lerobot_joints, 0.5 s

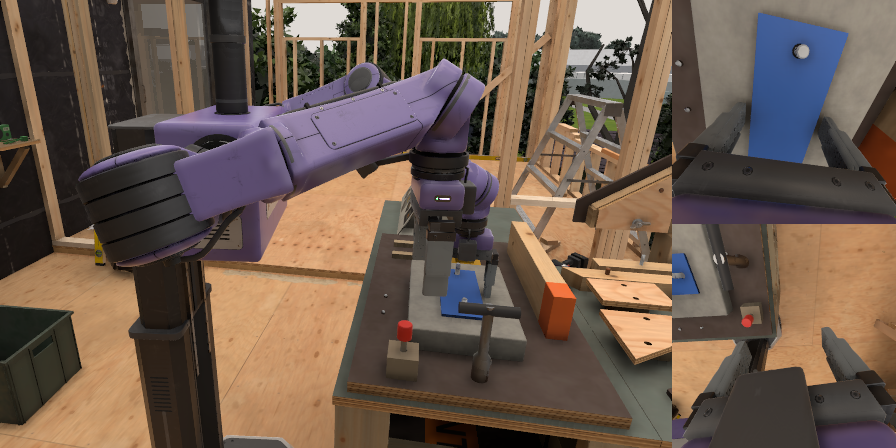R joints 161 80 39 120 -27 -127 82, 391 -354 253, 0 0 -100, 0 -100 0, 94. L joints 120 -15 40 71 -14 -67 -27, 511 -69 79, 0 0 -100, 99 -13 0, 94. Torso joints 774. Base. Camera 291 -894 504, -4 94 -34, 100 4 1
{"right_j1.pos": 160.6, "right_j2.pos": 80.1, "right_j3.pos": 39.1, "right_j4.pos": 120.4, "right_j5.pos": -26.8, "right_j6.pos": -126.9, "right_j7.pos": 82.2, "right_grip.pos": 100, "left_j1.pos": 120.3, "left_j2.pos": -14.6, "left_j3.pos": 39.7, "left_j4.pos": 70.9, "left_j5.pos": -14.4, "left_j6.pos": -66.9, "left_j7.pos": -26.8, "left_grip.pos": 100, "t1.pos": 773.5, "forward.pos": 0.0, "left.pos": 0.0, "turn_left.pos": 0.0}

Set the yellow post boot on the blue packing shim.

{"right_j1.pos": 160.5, "right_j2.pos": 79.9, "right_j3.pos": 39.1, "right_j4.pos": 120.3, "right_j5.pos": -26.8, "right_j6.pos": -126.7, "right_j7.pos": 82.2, "right_grip.pos": 100, "left_j1.pos": 127.2, "left_j2.pos": -4.7, "left_j3.pos": 39.3, "left_j4.pos": 78.0, "left_j5.pos": -13.6, "left_j6.pos": -69.8, "left_j7.pos": -30.9, "left_grip.pos": 100, "t1.pos": 773.5, "forward.pos": 0.0, "left.pos": 0.0, "turn_left.pos": 0.0}
